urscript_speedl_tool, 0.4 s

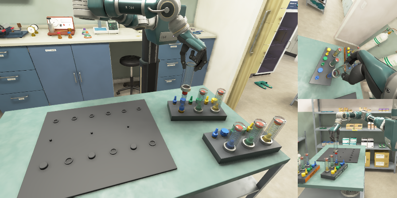R 174 239 583, 0 100 0, 98 0 -19, 28, tips 15 25 124, 24 68 125, 6 67 125, -10 43 56, -22 42 51. Base. Camera 501, 2 57 82, 100 -4 0

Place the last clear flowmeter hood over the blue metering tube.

speedl(in_tool([0.005, -0.003, 0.043, 0.00, 0.00, 0.00]), a=5)
rq_move(220)
set_thumb([0.000, 0.000, 0.000])
set_index([0.000, 0.000, 0.000])
set_middle([0.000, 0.000, 0.000])
set_ring([0.000, 0.000, 0.000])
set_little([0.000, 0.000, 0.000])
set_base([0.000, 0.000, 0.000])
